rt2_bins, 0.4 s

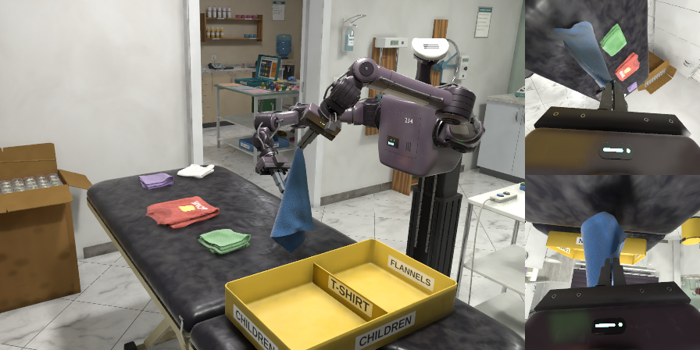R 619 -51 1035, 5 79 -61, -98 -7 -17, 3. L 653 96 1230, 23 -59 -77, 74 -41 54, 3. Base. Camera 1455 1221 1576, -48 -82 -31, -86 50 2

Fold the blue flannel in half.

0 144 97 156 96 97 107 255 135 145 103 128 125 170 255 128 128 128
